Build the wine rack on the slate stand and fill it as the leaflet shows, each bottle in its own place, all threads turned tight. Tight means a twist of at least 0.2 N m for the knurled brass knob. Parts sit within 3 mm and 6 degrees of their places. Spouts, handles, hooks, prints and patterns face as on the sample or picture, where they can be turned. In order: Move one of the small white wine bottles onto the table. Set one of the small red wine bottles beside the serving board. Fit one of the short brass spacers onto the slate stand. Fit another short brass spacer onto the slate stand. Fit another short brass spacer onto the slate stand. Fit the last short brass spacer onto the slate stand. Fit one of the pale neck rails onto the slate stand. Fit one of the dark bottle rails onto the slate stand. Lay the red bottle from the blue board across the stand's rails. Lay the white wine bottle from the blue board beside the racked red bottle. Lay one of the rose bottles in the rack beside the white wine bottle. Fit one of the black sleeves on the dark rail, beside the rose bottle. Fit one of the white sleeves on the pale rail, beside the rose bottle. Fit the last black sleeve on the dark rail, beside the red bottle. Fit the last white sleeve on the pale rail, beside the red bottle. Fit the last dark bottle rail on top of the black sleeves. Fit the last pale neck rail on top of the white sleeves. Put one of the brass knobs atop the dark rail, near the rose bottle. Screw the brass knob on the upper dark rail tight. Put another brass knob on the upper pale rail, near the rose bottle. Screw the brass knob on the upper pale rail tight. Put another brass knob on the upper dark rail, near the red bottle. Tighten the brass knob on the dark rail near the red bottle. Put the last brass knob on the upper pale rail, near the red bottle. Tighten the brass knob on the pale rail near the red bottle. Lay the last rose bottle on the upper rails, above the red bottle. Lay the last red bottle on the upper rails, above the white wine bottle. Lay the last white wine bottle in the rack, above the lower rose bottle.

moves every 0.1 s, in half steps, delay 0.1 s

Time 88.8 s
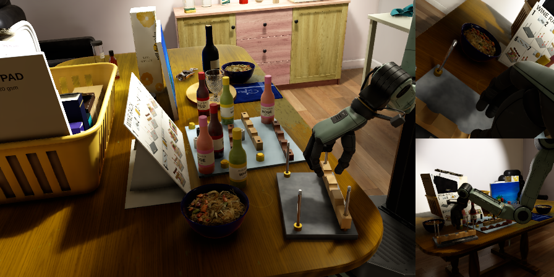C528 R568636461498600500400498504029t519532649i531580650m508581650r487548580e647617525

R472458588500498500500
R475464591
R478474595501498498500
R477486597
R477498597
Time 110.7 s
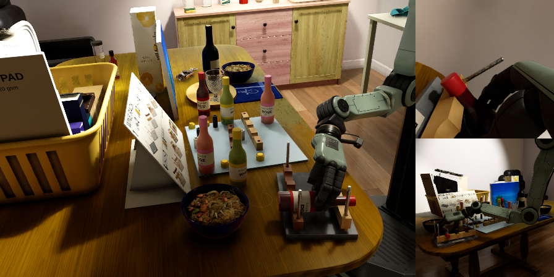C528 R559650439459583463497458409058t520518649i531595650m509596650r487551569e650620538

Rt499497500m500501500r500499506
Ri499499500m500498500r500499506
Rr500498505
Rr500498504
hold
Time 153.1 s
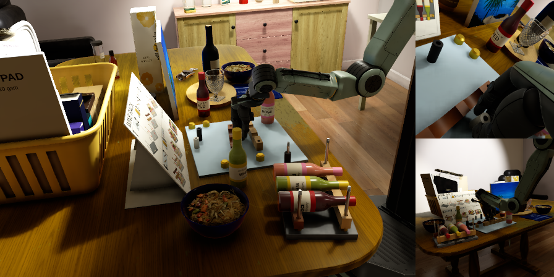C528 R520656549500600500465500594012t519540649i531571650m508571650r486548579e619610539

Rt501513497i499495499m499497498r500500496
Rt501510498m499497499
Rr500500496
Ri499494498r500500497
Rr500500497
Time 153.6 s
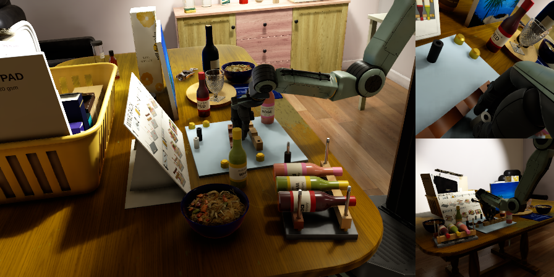C528 R520656549500600500465500594010t519542649i531571651m508572650r486548574e619610539

Rm500496498r500501497
Rr500501497
R501498498t502510497r500501497
R504484495500496500500r500501497
R508468490500492500500i499494498r500501498
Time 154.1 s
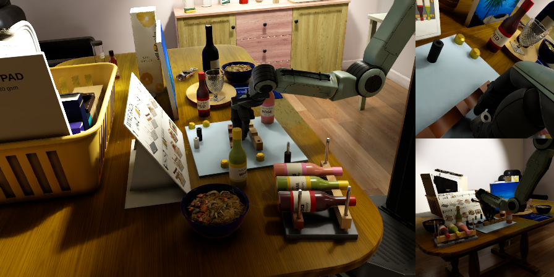C528 R521654548500600500464500593010t519542649i531571650m508572649r486550569e619610539

R519456475500486500500r500502499
R532450459500476500500
R543452449501470498500t502511497r500501499
R548454442500466500500i499493498m500496499
R554460438500466500500
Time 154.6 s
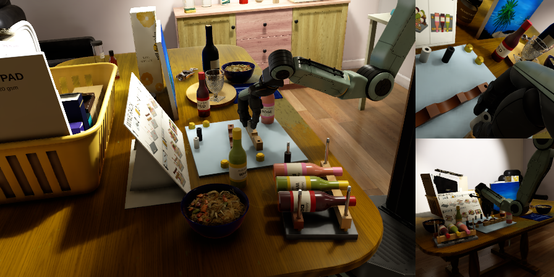C528 R530641537499600500443500582010t519543649i531571650m508572650r486552567e628614538

R556466439501466498500
R556468439499464497500
R556468439498464499500
R557470437498464499500
R558470438501464498500
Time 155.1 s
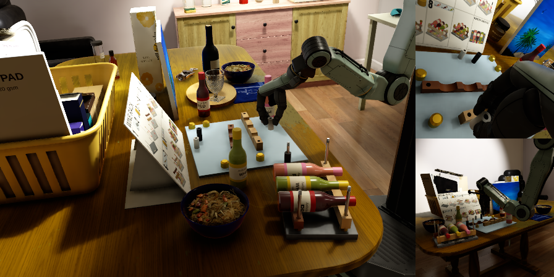C528 R544633521499600500421499561009t518543649i532570650m508572650r486552567e638617537

R558472438501466498500
R558472438499466497500
R558472438499464497500
R558472438498464499500
R558474438498464499500
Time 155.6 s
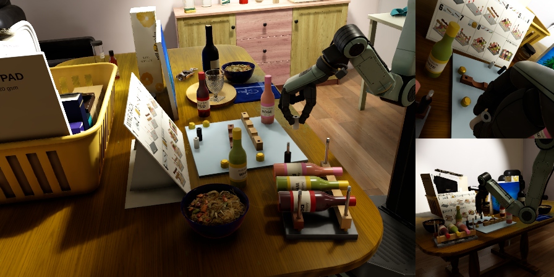C528 R562624502499600500404499528009t518543649i532570650m508572650r486552567e648619537

R556476439499466497500
R552480442499468497500
R545486449499472497500
R532498466499480497500
R520508478498488499500
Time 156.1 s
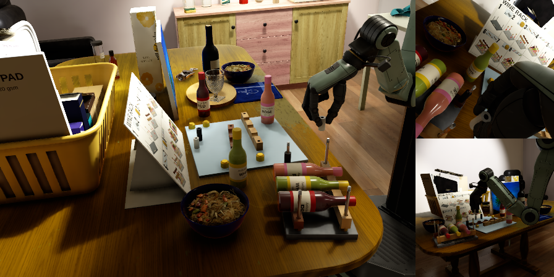C528 R574619489500600500400500502009t518543649i532570650m508572650r486552567e651620536

R508508490
R502504496500498500500t504510497i498492497m500496498
hold
R500500500
R501500498
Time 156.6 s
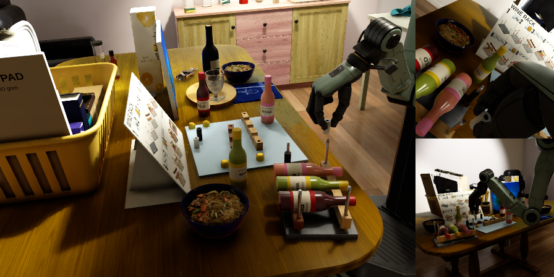C528 R576620487500600500400500498009t519543649i531570650m508571649r486552567e653620537

R501502487497500501500
R503504477496500505500
R504508480498500506500
R501512487
R500516496499500502500
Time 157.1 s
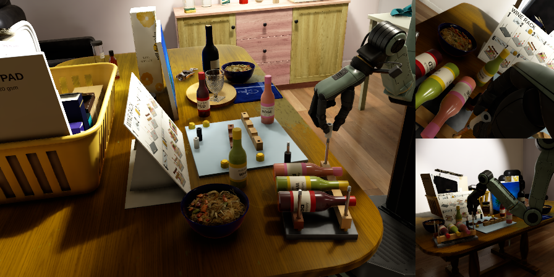C528 R577622483497600498400497499009t519543649i531570650m508571649r486552567e654620537

R500518500
R502528501
R500538500
R500550500
R500558500
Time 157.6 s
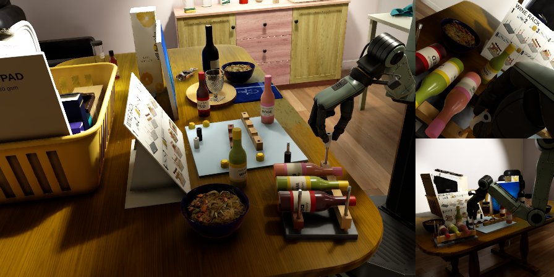C528 R577631483497600498400497499009t519543649i531570650m508571649r486552567e659621542

R500556500
R500546500
R500532500
R502522501
hold
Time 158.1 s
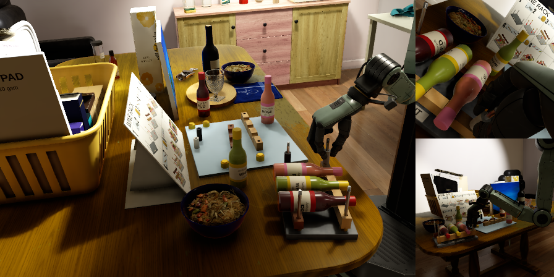C528 R577643483497600498400497499009t519543649i531570650m508571649r486552567e663622546

R500502500
hold
hold
Rt503508498i498495498m500497499
Rt501503500i499498500m500499500
Rt500499500i501500500m500501500
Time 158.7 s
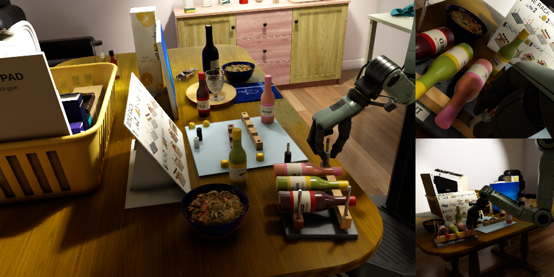C528 R577643483496600498400496499009t519543649i531571650m508571649r486552567e663622546

Ri501500500
Rt500499500i500501500m500501500
Rt500499500i499501500m500501500
Rt500497500i499503500m500503500
Rt501493500i500506500m500507500r500498504
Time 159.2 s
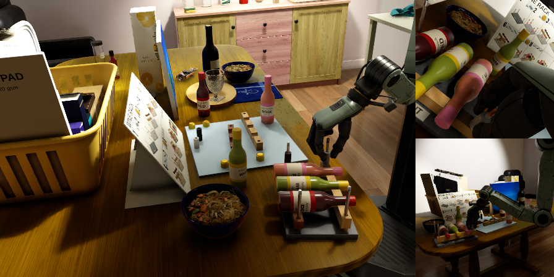C528 R577643483496600498400496499013t519540649i531572651m508573650r486552567e663622546

Rr500497507
Ri500504499m500503500r500497508
Rm500499500r500499507
Rr500500505
Rr500500503
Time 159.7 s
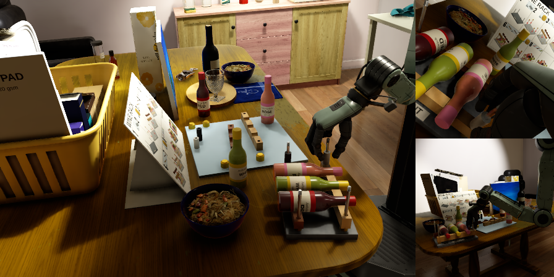C528 R577643483496600498400496499025t519534649i531578650m508579650r486548577e663622546

Rr500500502
hold
hold
R500482500
R500462500
R500444500
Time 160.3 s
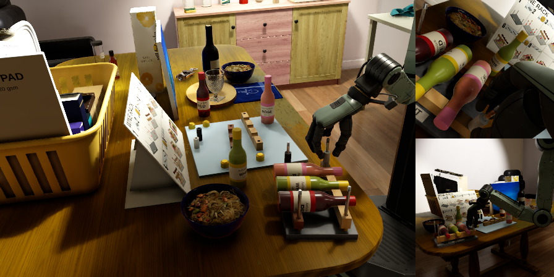C528 R577639483496600498400496499025t519534649i531579649m508578650r486548580e662622545

R496434505
R479442519
R459460535501500498500m500501500
R441480549
R429494561
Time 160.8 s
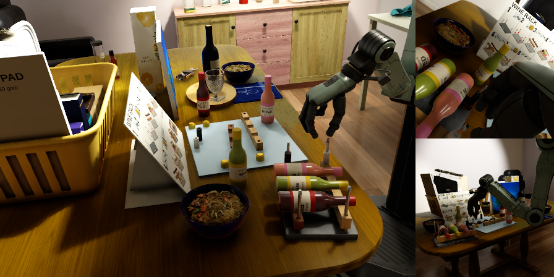C528 R568626490497600498400497498026t519534649i531579649m508579650r486548580e654621540

R423500565
R421504565503500499500
R419508564
R419512564
R419512564
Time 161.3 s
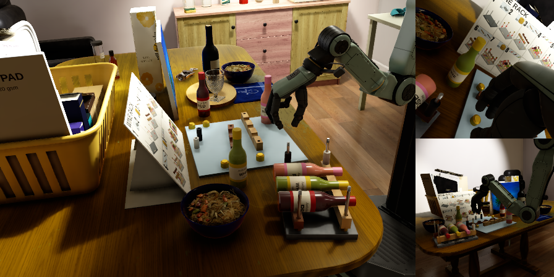C528 R546628508499600499400499498026t519534649i531579649m508579650r486548580e644619540

R420512562
R418512561
R418514561500502500500
R418514561
R418514561502500501500
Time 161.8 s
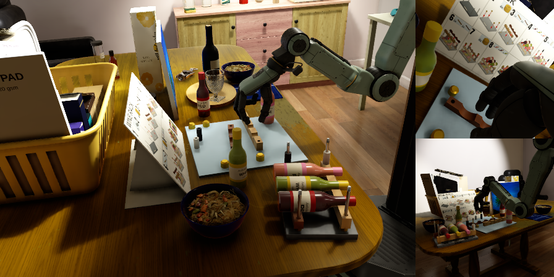C528 R524631526500600498400500499026t519534649i531579649m508579650r486548580e629615543

R418514561
R419516559
R419516559
R418516561
R419518559502500501500
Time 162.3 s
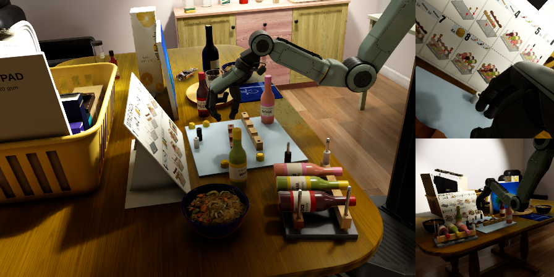C528 R501635543500600499400500498026t519534649i531579649m508579650r486548580e612606549

R420520558
R426522552
R440528544
R461530527
R479528513
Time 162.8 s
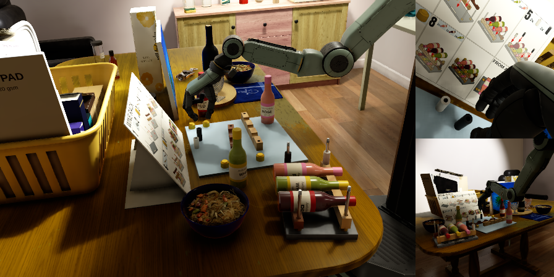C528 R483642557501600500400501498026t519534649i531579649m508579650r486549580e598596555

R493518501
hold
R502500496500500500500
R501500498
R499502497
R499508487
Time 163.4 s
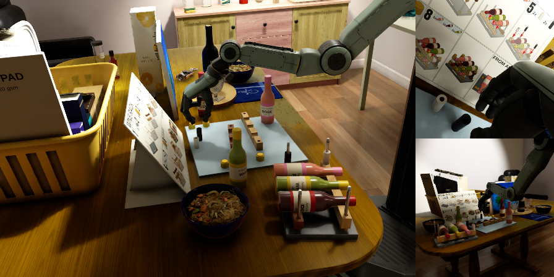C528 R482644557500600500400500498026t519534649i531579649m508579650r486549580e597595555

R501516477
R501524477
R500530485
R500532494
R501526498
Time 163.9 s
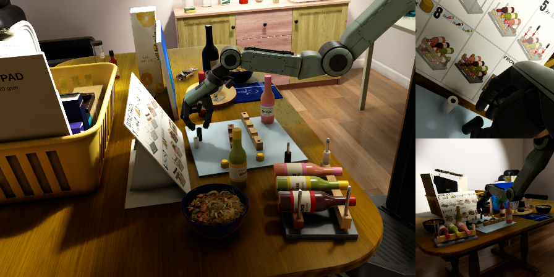C528 R482650552500600500400500498026t519534649i531579649m508579650r486549580e598596553

R500514500
hold
hold
Rt500503499m500499500
Rt500507499i500496500m500496500
Rm500496500
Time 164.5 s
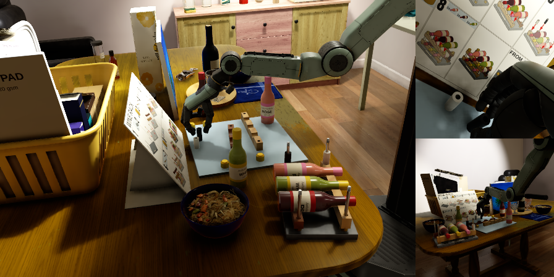C528 R482653552500600500400500498024t519535649i531579649m508578650r486549580e598596553

Rt500504500i500496500m500495500
Rt500503500i500496500m500495500
Ri500496500m500495500
Rt500499500i499496500m501500500
Ri499496500m500501500
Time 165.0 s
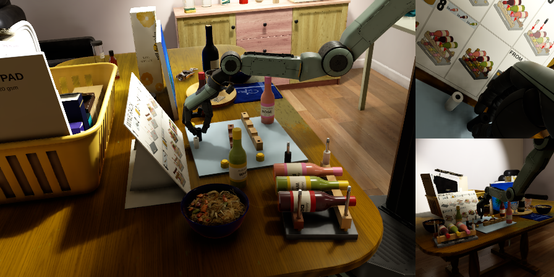C528 R482653552500600500400500498012t520541649i531572650m508572650r486549580e598596553

Rt500501500i499500500m500499500
Rt501507499i500500499m500496499r500500499
Rt501507498r500500496
Rt500504499
Rt499504499i500498500r500500496
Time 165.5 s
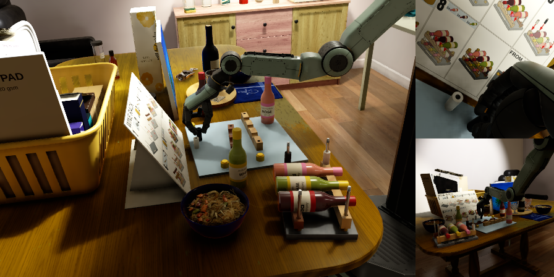C528 R482653552500600500400500498010t521542648i531572649m508571650r486549577e598596553

Rt499505499i499497500m499496499r500500497
Rt499506498m499496498r500500497
R503498499r500501497
R507486494t499506498m500496498r500501497
R515470485
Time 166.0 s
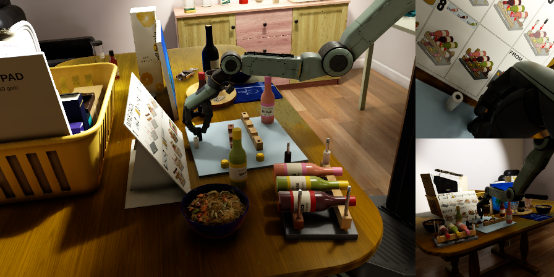C528 R483653552500600500400500498009t520542648i530571650m508571650r486549572e599597553

R532460466500502500500i500497499r500501497
R548458446
R560460434499500502500t499508498m500495499r500501498
R565460427t499509498i500497499m500495498r500501499
R566462424m500494498
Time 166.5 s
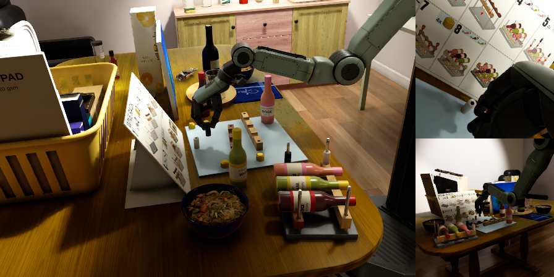C528 R494642539498600499400498499009t520542648i531570650m508571650r486551568e610605547

R566464424i499496499
R566466424498500499500
R565468421
R563468420
R561468417
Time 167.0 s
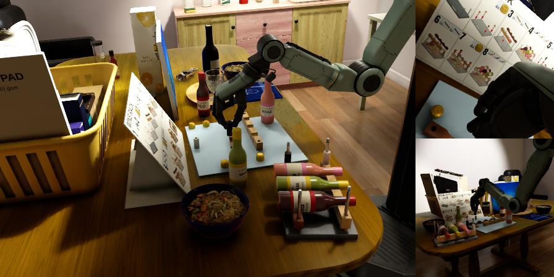C528 R513632518497600499400497499009t520542649i531570650m508571650r486551568e622611539

R559470414
R556470413500500500500
R552474411
R549476408
R544478406499500497500
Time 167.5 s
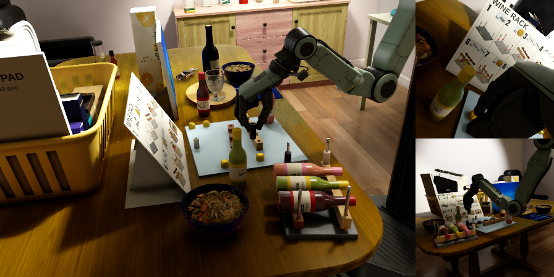C528 R528624494497600499400497500009t520542649i531570650m508571650r486551568e627612530

R538480403
R533484401
R530488398
R525490398499498497500
R521490396
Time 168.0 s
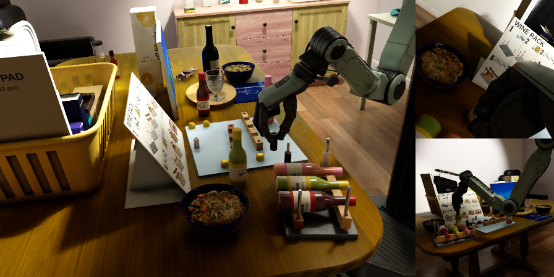C528 R538619466498600499400498500009t520542649i531570650m508571650r486551568e626608516

R520492396501500498500
R519494397501500498500
R518496406
R515502417499498497500
R510510439
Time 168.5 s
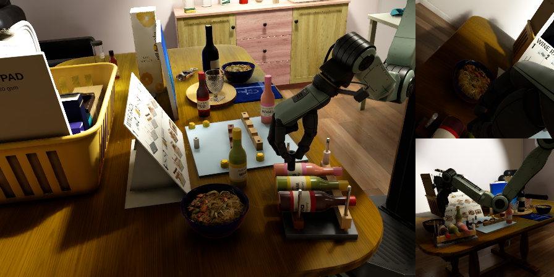C528 R543618439500600500400500499009t520542649i531570650m508571650r486551568e624599500

R505514463
R502510486
hold
hold
hold
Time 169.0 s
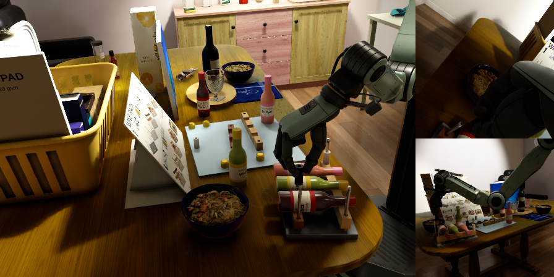C528 R545620432501600500400501499009t520542649i531570650m508571650r486551568e624597498

R501500487500500504500
R502502475
R504506476500500504500
R502510486
R502514496
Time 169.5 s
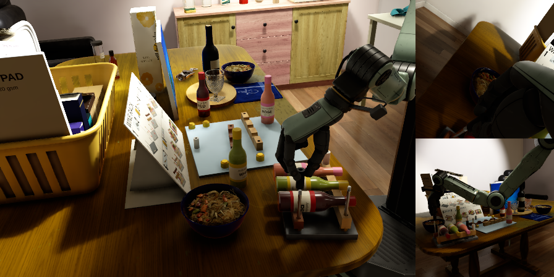C528 R545621427498600500400498499009t520542649i531570650m508571650r486551568e625597496

R500516500
R500528500t498509497i500498499
R500540500
R500552500
R500558500t498507498
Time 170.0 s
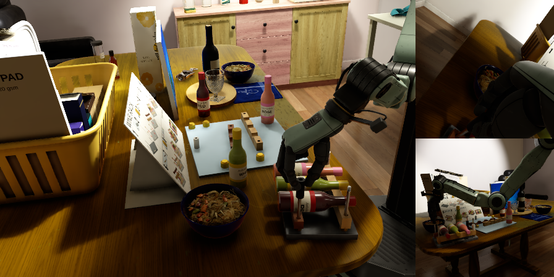C528 R545629427498600500400498499009t519543648i531570649m508571650r486551568e627599498

R500554500t498505499i500499500m500495498
R500546500
R500532500t499506498
R502520501
R502510501
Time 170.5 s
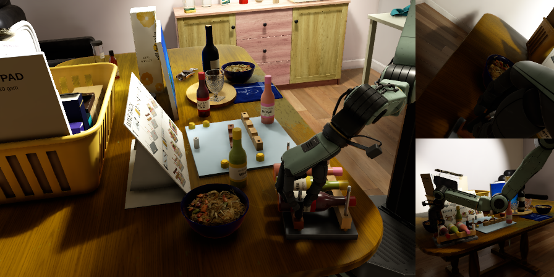C528 R545642427498600500400498499009t519542649i531570650m508571650r486551568e628600499

R500504500
hold
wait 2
Rt500504499m500496499
Rt500501500i500499500m500499500
Rt500499500i500501500m500501500
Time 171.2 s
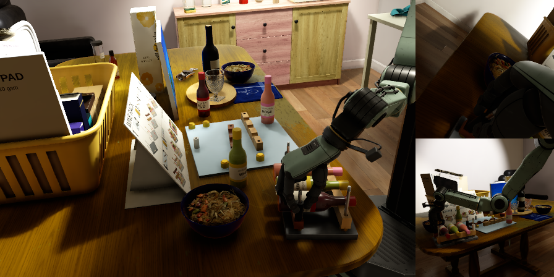C528 R545643427497600500400497499010t519542649i531570650m508571651r486551568e628600500

hold
Rt500499500i500502500
Rm500501500
Rt500497500i500503500m500503500
Rt500494500i500506500m500508499r500499503
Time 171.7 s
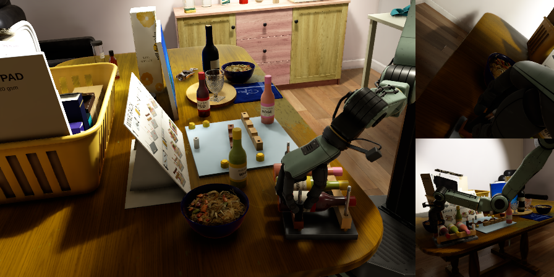C528 R545643427497600500400497499014t519540649i531572650m508573651r486551568e628600500

Rm500506499r500498507
Rm500503500r500497508
Rr500499507
Rm500499500r500500505
Rr500500503
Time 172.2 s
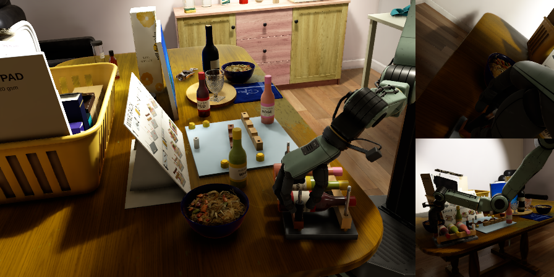C528 R545643427497600500400497499025t519534649i531578650m508579650r486549577e628600500

hold
hold
R500482500
R499460502
R498442506
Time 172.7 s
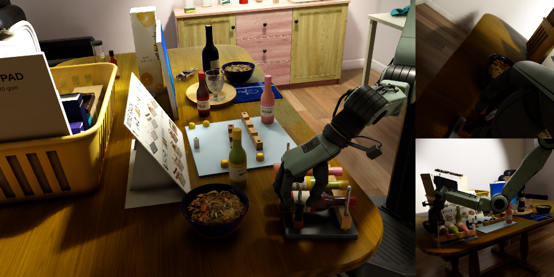C528 R545640427497600499400497499025t519534649i531578650m508578650r486548579e628600499

R491432516502500501500t501499500i499502500m500501500
R477434540
R462444566i500501500
R455454583
R451460588
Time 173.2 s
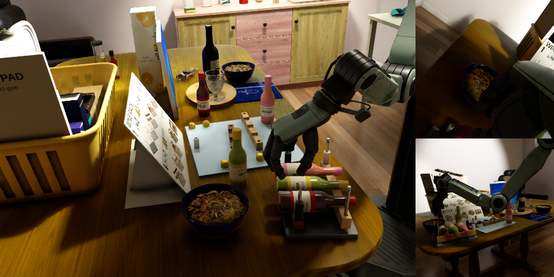C528 R537622441497600500400497499027t520533649i531579650m508579650r486548579e623600503

R451464588
R451466588
R450470590
R449472591
R449480591
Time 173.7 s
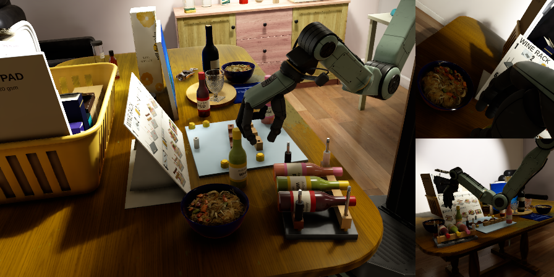C528 R523613466497600500400497498027t520533649i531579650m508579650r486548579e615601513

R449488591
R448498593
R448504593500500500500
R449514591
R449524591
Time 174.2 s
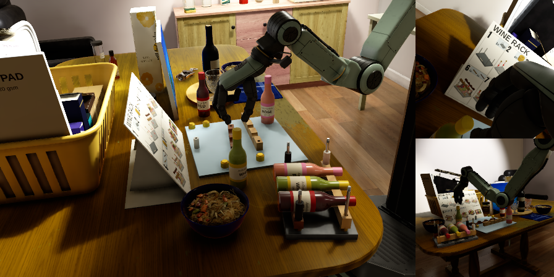C528 R509613491498600500400498498027t520533649i531579650m508579650r486548579e608600525

R450530590500500500500
R451536588
R452542584500502500500
R453548582
R453550582500500500500
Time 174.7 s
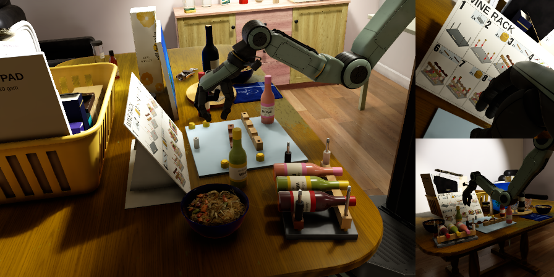C528 R495624516499600500400499499027t520533649i531579650m508579650r486548579e604600537

R454552580
R454554578
R455556577500500500500
R459558567
R466554555
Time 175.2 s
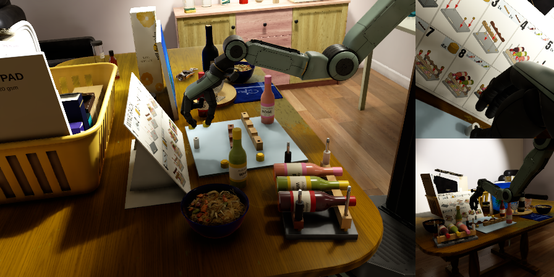C528 R483639537501600499400501498027t520533649i531579650m508579650r486548579e597595546

R478546536
R489534517
R496518505
R500504500
hold
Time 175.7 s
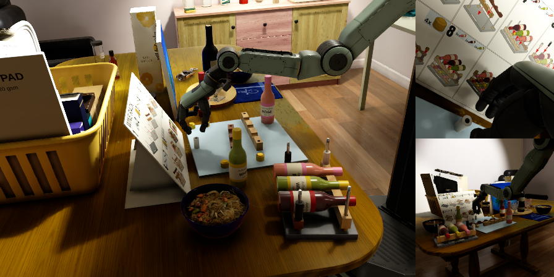C528 R479647543500600499400500498027t520533649i531579650m508579650r486548579e596594549

hold
R501508487
R501518477
R502526479
R503530488
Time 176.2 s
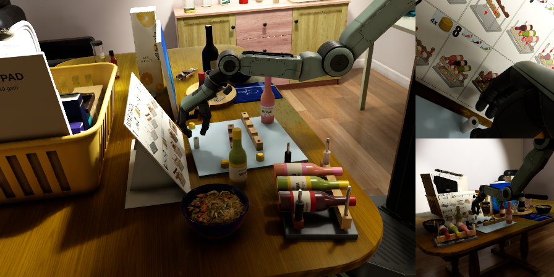C528 R480650539500600500400500498027t520533649i531579650m508579650r486548579e596594547

R502530496
R500526500
R500514500
hold
hold
